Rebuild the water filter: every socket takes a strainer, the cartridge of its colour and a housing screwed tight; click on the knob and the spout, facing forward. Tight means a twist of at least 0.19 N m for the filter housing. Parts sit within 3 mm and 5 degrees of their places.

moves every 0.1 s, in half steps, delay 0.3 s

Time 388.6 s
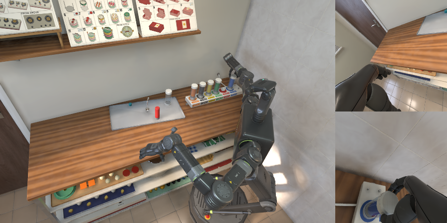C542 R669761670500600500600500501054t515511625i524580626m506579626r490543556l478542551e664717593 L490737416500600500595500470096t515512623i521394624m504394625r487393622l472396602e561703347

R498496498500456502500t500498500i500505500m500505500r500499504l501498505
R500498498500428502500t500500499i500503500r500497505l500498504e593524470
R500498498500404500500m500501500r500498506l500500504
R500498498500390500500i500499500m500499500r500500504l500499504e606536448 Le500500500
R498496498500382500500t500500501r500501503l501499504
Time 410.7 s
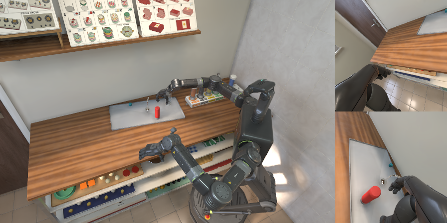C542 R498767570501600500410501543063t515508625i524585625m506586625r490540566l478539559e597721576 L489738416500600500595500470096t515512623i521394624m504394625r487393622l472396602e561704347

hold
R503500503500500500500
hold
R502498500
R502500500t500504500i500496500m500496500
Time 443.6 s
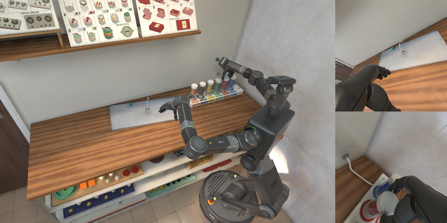C542 R649761661500600500587500549057t515509624i524580626m506580626r490543556l478542551e682714591 L514737503500600500569500428096t515512623i521394624m504394625r487393622l472396602e543703408

R504498499500384502500t500502500i500499500r500500504
R500498498500378500500m500499500r500500504l500500502
R500498500500384500500r500500502
R500496500500388502500r500500502l501500502
R500496500500398502500r500500502
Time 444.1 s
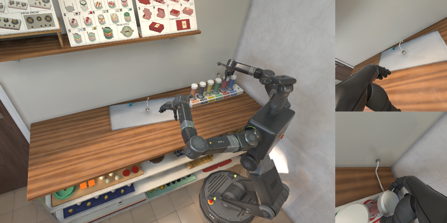C542 R649761661501600499531501595064t515507624i524586625m506587625r490541562l478540556e707712593 L514737502500600500569500428096t515512623i521394624m504394625r487393622l472396602e543703408

R502496500502404502500l501500502
R502498500502410502500r500499501
R502498500500410502500l500499501
R500498500500412502500
R500498498500412502500
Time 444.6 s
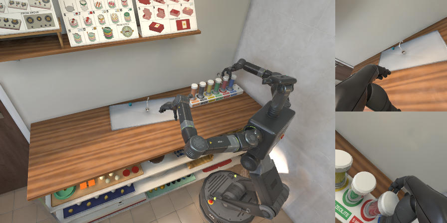C542 R648761661502600499449501586063t515508624i524585626m506586625r490541565l478540558e721716590 L514737503500600500569500428096t515512623i521394624m504394625r487393622l472396602e543703408

R500498498500418500500
R500496498502434500500
R499496496502464500500
hold
hold
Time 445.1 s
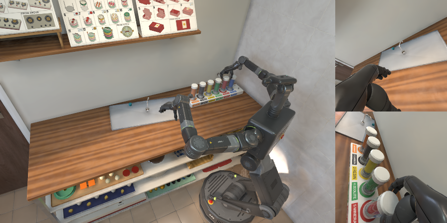C542 R649761661501600500402501521063t515508624i524585626m506586625r490540566l478539559e710719593 L514737503500600500569500428096t515512623i521394624m504394625r487393622l472396602e543703408

hold
Rt500502500i500499500m500498500
Rt500505500i500496500m500495500
Rt500505500
Rt500500501i500496500m500495500
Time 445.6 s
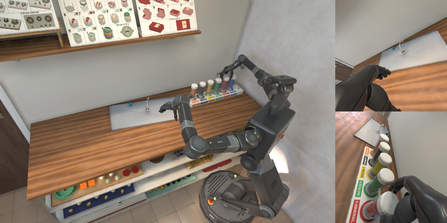C542 R649761661500600500400500506062t515508624i524585626m506586625r490540566l478539559e704719593 L514737502500600500569500428096t515512623i521394624m504394625r487393622l472396602e543703408

Rt500499500i500495500m500495500
Ri500495500m500495500
Rt500499499i500495499m501501500
R502498498i500499500m501500500
Rt500507500i499498500m500497500
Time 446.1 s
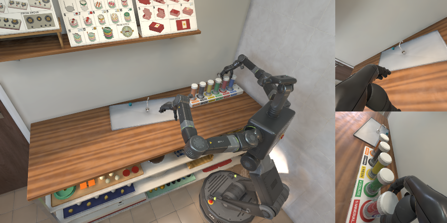C542 R648761661500600500400500506055t515509625i524579626m506579625r490540566l478539559e703719593 L514737503500600500569500428096t515512623i521394624m504394625r487393622l472396602e543703408

Rt501513500i499494499m500494499r500500497l501501498
R502498498500502500500t501517499i499491499m500492498
R502498500500526500500r500500497l501501497e542496497
R502498500500554500500t501516498i499489498m499490498r500500497
R502498498500576500500t500517498l500500498
R502498498500586500500r500500497l500500498
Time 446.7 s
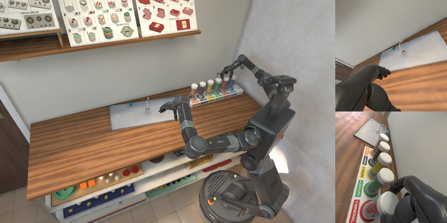C542 R648761661500600500400500506052t515511624i524577625m507578625r490540564l479540558e703719593 L514737503500600500569500428096t515512623i521394624m504394625r487393622l472396602e543703408

R502498498502592502500i499490499m500491498l500500498
R502498498502592502500r500501497l500501498
R503498497500590500500
R503498497500598500500r500501498l500501498
R503498497500606498500
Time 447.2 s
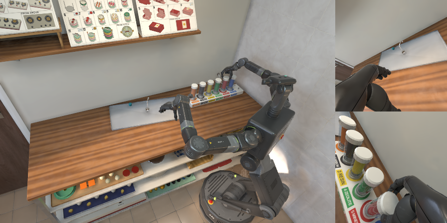C542 R648761662501600500422501562051t515511624i524577625m506578625r490540560l478540554e720717591 L514737503500600500569500428096t515512623i521394624m504394625r487393622l472396602e543703408

R503498497500616498500
R503498497500622498500t502515498r500501499l500500499
R503498497500624500500
R501500496498626500500e367490507
R501498494498620498500r500501499
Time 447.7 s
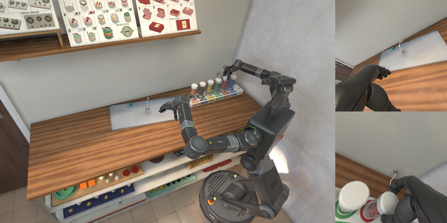C542 R649761662500600500485500599051t514512624i524577626m507578625r490541557l478541552e716715592 L514737503500600500569500428096t515512623i521394624m504394625r487393622l472396602e543703408

R499498494498602498500
R499498494500578498500
R499498494500542500500
R499498494498516500500
hold
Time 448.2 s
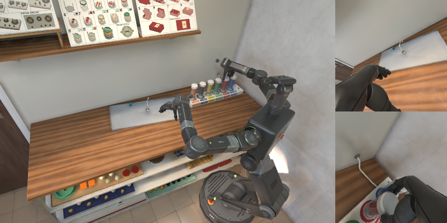C542 R649761662500600500577500564051t515511624i524576626m506577625r490542556l478541551e687714592 L514737503500600500569500428096t515512623i521394624m504394625r487393622l472396602e543703408

hold
R499498496500498500500t501515499i499491499m500492499
R499498496500494500500t500507500i499496500m500496500
R499498496500492500500t500499500i500501500m500500499
R499498496500492500500m500501500
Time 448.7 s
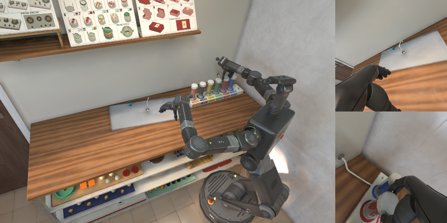C542 R649761662500600500591500542051t515511624i524576626m506578625r490543556l478541551e677714590 L514737503500600500569500428096t515512623i521394624m504394625r487393622l472396602e543703408

R499498496500492502500t499498500i500501500m500501500
R500498498500488502500t499497500i500501500m500502500
R500498498500466500500t500496500i500502500m500503500
R500498498500440500500i500507499m500506499r500500503l501499504e581488512
R502498498500412500500t499500500i499507499r500499504l500499503
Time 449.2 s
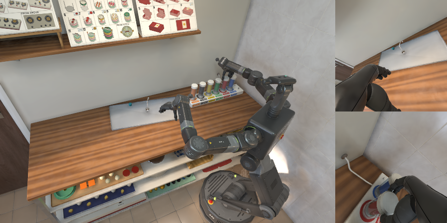C542 R649761661500600500588500547055t516510624i524580626m506580626r490543556l478541551e681714591 L514737503500600500569500428096t515512623i521394624m504394625r487393622l472396602e543703408

R504498499498394502500t500501500i499504499m500502500r500498507l501498506
R502498498500382500500i499500500r500499504l500500503
R502496500500378502500t500501500i500498500r500500503l500500503
R500498500500384502500r500500502l500500502
R502498500500390502500l501499503e567508486
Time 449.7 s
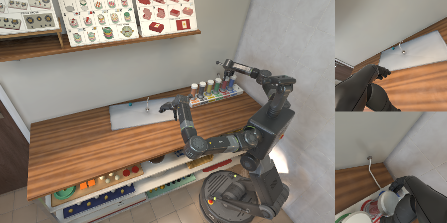C542 R649761661501600499550500587065t515507624i524587625m506586625r490541560l478540555e701713593 L513737502500600500569500428096t515512623i521394624m504394625r487393622l472396602e543703408

R500496500502396502500r500500502l501500501
R502494500502404502500r500500502l501500501
R500494500502408502500r500499501
R502498500500412502500r500499501
R500498500500412502500
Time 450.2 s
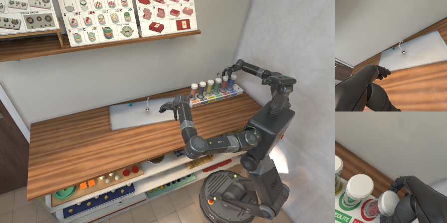C542 R649762661501600499457501590063t515508624i524585625m506586625r490541565l479539559e721716591 L514738503500600500569500428096t515512623i521394624m504394625r487393622l472396602e543703408

R500498498502412500500
R500498498502416500500
R500498498500434500500
R499498496500464500500
hold
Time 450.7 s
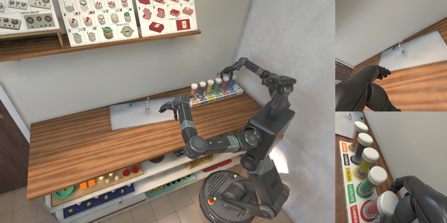C542 R649761661501600500406501535063t515508624i524585625m506586625r490540566l479539560e715719592 L514737503500600500569500428096t515512623i521394624m504394625r487393622l472396602e543703408

hold
R504498499500500500500
hold
hold
hold
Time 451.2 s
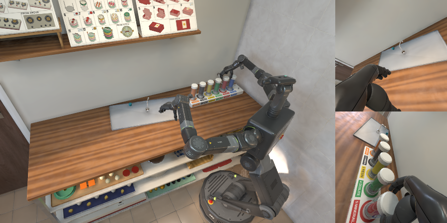C542 R648761661500600500400500506063t515508624i524585625m506586625r490540566l479539560e704719593 L514737503500600500569500428096t515512623i521394624m504394625r487393622l472396602e543703408

R500496498
Rt500505500i500494500m500495500
hold
Rt500505500i500495500m500495500
Rt500499500i500495500m500495500
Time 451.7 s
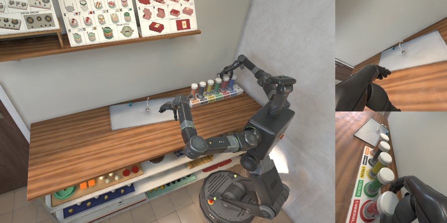C542 R648761661500600500400500506063t515508624i524585625m506586625r490540566l479539560e703719593 L514737503500600500569500428096t515512623i521394624m504394625r487393622l472396602e543703408

Ri500500501m500495500
Rt500503500i500499500m500499500
Rt501511499i500498499m500498499r500500498l500500499
Rt501517498i499494499m500495498r500500497l500500497
R502498498500512500500t501517498i499493499m500493498
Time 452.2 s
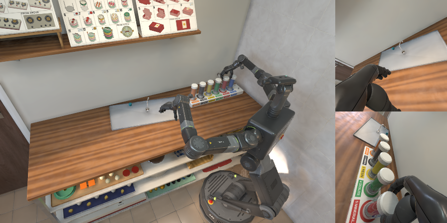C542 R648761661500600500400500506055t515509624i524579625m506579626r490540566l479539560e703719593 L514737503500600500569500428096t515512623i521394624m504394625r487393622l472396602e543703408

R500498498500540500500t501517498i499491499m500491498r500500497l501500497e563496494
R500496498500564500500r500500497
R501498496502578500500r500500497l500500498
R500498498502584500500r500500497l500500498
R500498498500590502500
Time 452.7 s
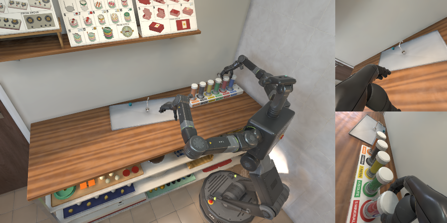C542 R649761662501600500401501517051t515512624i524578625m507579625r490540563l479539557e708719593 L514737503500600500569500428096t515512623i521394624m504394625r487393622l472396602e543703408

R500498498500592502500t502517498r500501497l500501498
R500498498500592500500
R501498496500600500500
R501498496500612500500r499501499l500501498
R502498498500620500500
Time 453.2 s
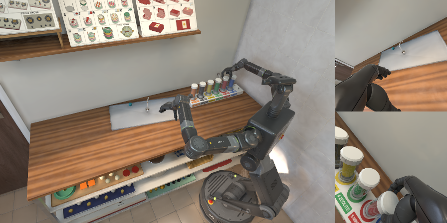C542 R649761661500600500436500577051t514513624i524578625m506579625r491540559l479540553e722716590 L514737503500600500569500428096t515512623i521394624m504394625r487393622l472396602e543703408

R502498498498624500500
R501498496498626498500t503517498r500502499
R501498496498626498500e360494503
R501498496500614498500
R501498496500594498500
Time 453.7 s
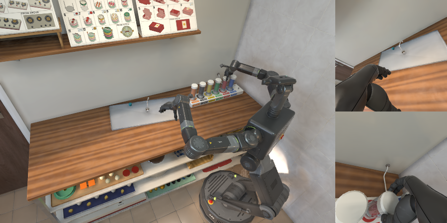C542 R649762662499600500524501597051t514513624i524578625m506579625r490541557l478541551e709714593 L514737503500600500569500428096t515512623i521394624m504394625r487393622l472396602e543703408

R501498494498564500500
R501498494498532500500
hold
hold
hold
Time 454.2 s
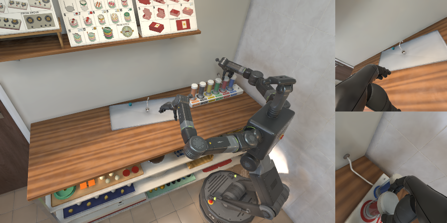C542 R649762662500600500589500545051t514513624i524578625m506579625r490543556l478541551e680715591 L513738503500600500569500428096t515512623i521394624m504394625r487393622l472396602e543703408

hold
Rt502516498
R501498496500496500500t501508500i499496500m500496500
R501498496500494500500t500499500i500499500m500500501
R500498498500492500500i500501500m500501500
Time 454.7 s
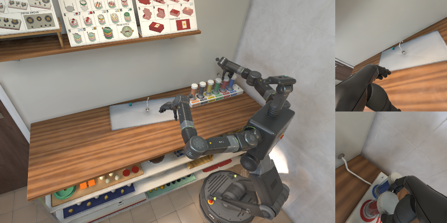C542 R649762661500600500591500542051t515513624i524578625m506579625r490543556l478541551e678715590 L514737503500600500569500428096t515512623i521394624m504394625r487393622l472396602e543703408

R500498498500492500500t499498500i500501500m500501500
R500498498500492500500t499498500i500502500m500502499
R500498498500488502500t499497500i500503500m500503500
R502498500500468502500t500497500i500504500m500505500r500499502l501498502
R502498500500442500500t500498500m500503500r500498506l500498505e579490512
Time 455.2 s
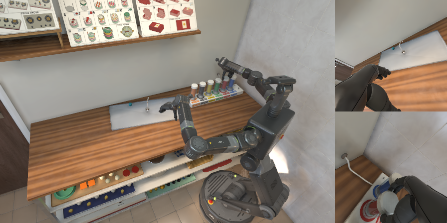C542 R649762661500600500588500547056t515511624i524581625m506581626r490543556l478541551e680715591 L514737502500600500569500428096t515512623i521394624m504394625r487393622l472396602e543703408

R504498499500412500500r500499504l500499504
R504498499500392500500r500499502l500500503
R504496499500382502500r500500502
R500496498500380502500t500501500l500500502e607508489
R500498498500382502500r500500502
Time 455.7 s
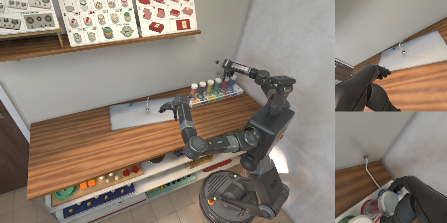C542 R649762661501600500558500582063t515508624i524585625m506585625r490541561l478539555e695713593 L513737502500600500569500428096t515512623i521394624m504394625r487393622l472396602e543703408

R500498500500388500500r500500502l500500502
R500496500502396502500r500500502
R500496500502404502500r500500502l501500502e526508492
R500496500502408502500
R500496500500410502500r500499501
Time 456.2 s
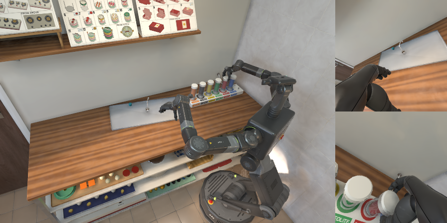C542 R649762661501600499473501596062t515508624i524585625m506585625r490541563l478539557e719716591 L514737503500600500569500428096t515512623i521394624m504394625r487393622l472396602e543704408

R500498500500410502500r500499501
R500498500500414502500
R500498500502418500500
R501498496502436500500
R501496496500464500500
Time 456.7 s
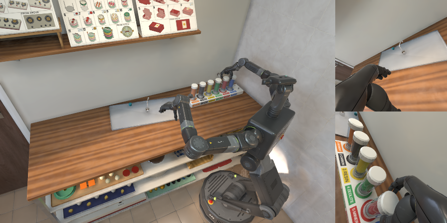C542 R649762661501600500409501541062t515508624i524585625m506585625r490540566l479539559e718719591 L514737503500600500569500428096t515512623i521394624m504394625r487393622l472396602e543703408

R501496496
hold
hold
hold
hold
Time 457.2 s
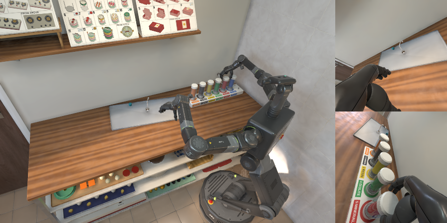C542 R648762661500600500400500506062t515508624i524585625m506585625r490540566l479539559e703719593 L514737503500600500569500428096t515512623i521394624m504394625r487393622l472396602e543703408

Rt500505500i500495500m500495500
hold
Rt500505500i500495500m500495500
Rt500499500i500495500m500495500
Ri500495500m500495500
Rt500503500i499499500m500499500
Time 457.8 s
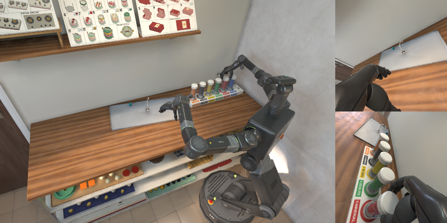C542 R649762661500600500400500506056t515511624i524581625m506581625r490540566l479539559e703719593 L514737503500600500569500428096t515512623i521394624m504394625r487393622l472396602e543703408

Rt501511499i499498500m500498499r500500499l500500499
Rt501518498i499496499m500496498r500500497l500500497
R502496498502512500500t501518498i499494499m500494498
R500496498502536500500t501518498i499491499m500491498r500500497l501500497
R500496498500560500500r500500497e581494488
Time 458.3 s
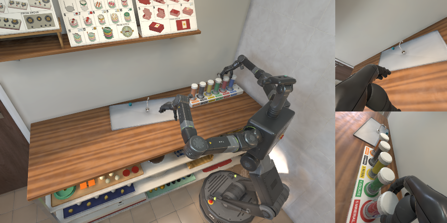C542 R648762661500600500400500506053t515511624i524579625m506579625r490540566l479539559e703719593 L514737503500600500569500428096t515512623i521394624m504394625r487393622l472396602e543703408

R500496498500580500500r500500497l501501498
R502496498500588500500r500500497l500500498
R500496498502592502500
R500496498500592502500t501517498r500501497l500500498
R500498498500594502500
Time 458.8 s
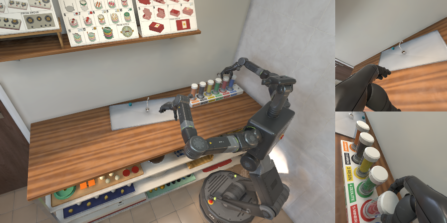C542 R649762661501600500412501547051t515513624i524579625m506579625r490540560l479540555e716718592 L514737503500600500569500428096t515512623i521394624m504394625r487393622l472396602e543704408

R500498498500602500500
R502498498500608500500r499501499l500501499
R502496498500614500500
R502496498500616500500
R503498497500618498500t502517498r500502499l500501499
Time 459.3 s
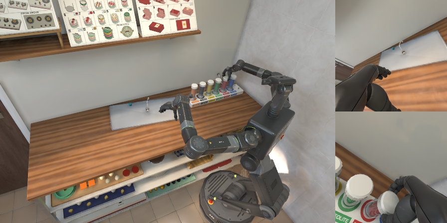C542 R649762661500600500465500594051t514513624i524579625m506579625r491541557l479540552e720716591 L514737503500600500569500428096t515512623i521394624m504394625r487393622l472396602e543703408

R503498497498608498500
R503496497498594500500t507517498e392494498
R501496496498570500500
R501496494498540500500t512517498
hold
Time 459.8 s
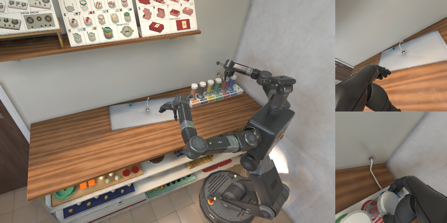C542 R649762662500600500562500578050t509513624i524578625m507579625r490543556l478542551e700715593 L514737503500600500569500428096t515512623i521394624m504394625r487393622l472396602e543704408

Rt516517498m498491498
hold
hold
R498498500500512500500
R498498500500524500500t515517498i497490499m500493499
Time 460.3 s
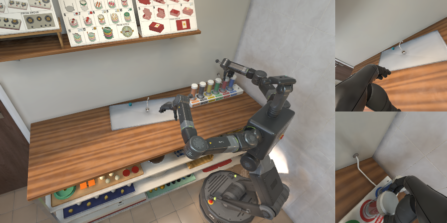C542 R649762661500600500578500562050t509513624i525578625m506578625r490543556l478542551e689714592 L514737503500600500569500428096t515512623i521394624m504394625r487393622l472396602e543703408

R498498500500532502500
R501498496498534502500
R501498494498524500500
hold
Rt501515498m500490498
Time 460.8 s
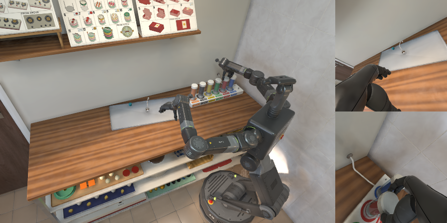C542 R649762662500600500586500551051t516513624i525578626m505579625r490543556l478542551e683715592 L513737503500600500569500428096t515512623i521394624m504394625r487393622l472396602e543703408

R504498493
hold
Rt500509499i499494499m500494499
R501498494500498500500t500502500i500499500m500499500
R501498494500496500500t500499500i500501500m500501500
R503498495500494502500t500499500i500502500m500502500
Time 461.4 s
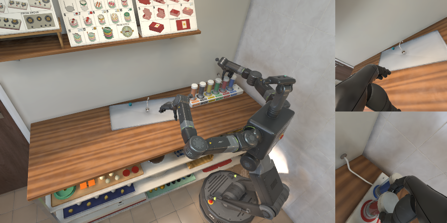C542 R649762662500600500590500544050t521514624i524578626m506579626r490543556l478542551e679715591 L514737503500600500569500428096t515512623i521394624m504394625r487393622l472396602e543703408

R503500497498492502500t500498500i500502500m500502500
R503500497498492500500t500498500i500502500m500502500
R500498498500484500500t497495500i500505500m500504500r500498502l500499502
R502490498500462500500t496497500i499504500r500499504l500499503
R502480498500450500500t496498500r500497505l501498506
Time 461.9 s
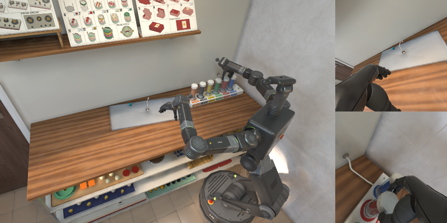C542 R649762661500600500588500548056t521511624i525581626m506582626r490543556l478542551e681715591 L514737502500600500569500428096t515512623i521394624m504394625r487393622l472396602e543703408

R504464499500466500500t497500500r500499506e542476503
R502454498t498500500l500500503e511472498
R500452498r500501503l500500502
R498464498t499500500r500500502l500500502
R500478498r500500502
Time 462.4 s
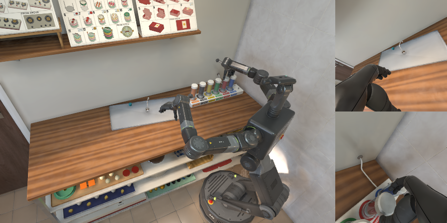C542 R649757661500600500572500569063t516508624i524585626m506585626r490540563l479539557e692713593 L514737503500600500569500428096t515512623i521394624m504394625r487393622l472396602e543703408

R502490498
hold
hold
hold
B503506505
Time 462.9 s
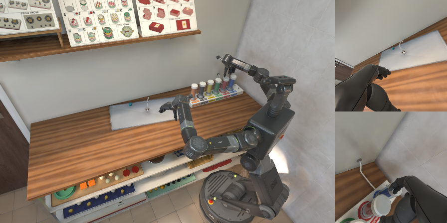C542 R649752661500600500572500569063t515508624i524586626m506585626r490541566l478540559e691709592 L513737503500600500569500428096t515512623i521394624m504394625r487393622l472396602e543703408

B508518514
B514533525
B519545534
B521551539
B521552539
